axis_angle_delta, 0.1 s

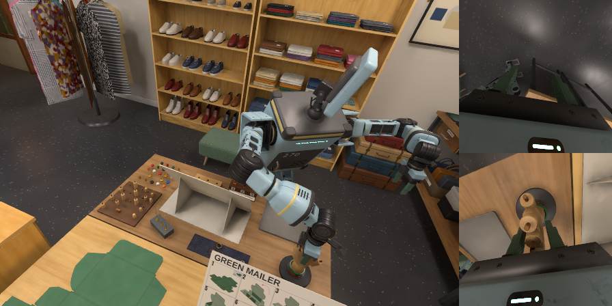R 556 -195 913, -1 0 -100, 78 -63 -1, 40. L 388 392 1014, 1 0 -100, 93 -37 1, 71. Base. Camera 882 -660 1703, -75 27 -60, 26 96 10

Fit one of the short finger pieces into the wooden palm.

right position: 0.0 0.0 1.3; rotation: 0.01 1.00 0.01 0.1
left position: 0.0 0.0 0.0
base: 0.0 0.0 0.0
